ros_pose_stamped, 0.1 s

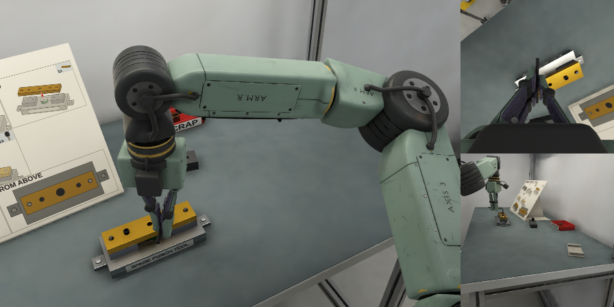R 656 133 95, 1 3 -100, 61 79 3, 4. Base. Camera 235 284 587, 64 -43 -64, -57 -82 -2
pose: {position: {x: 0.6562, y: 0.1333, z: 0.0950}, orientation: {x: 0.320, y: 0.947, z: 0.016, w: 0.002}}
gripper: {position: 0.0036}
base: {forward: 0.0000, left: 0.0000, turn_left: 0.000}

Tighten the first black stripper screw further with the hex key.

pose: {position: {x: 0.6630, y: 0.1354, z: 0.1009}, orientation: {x: 0.219, y: 0.976, z: 0.016, w: 0.001}}
gripper: {position: 0.0000}
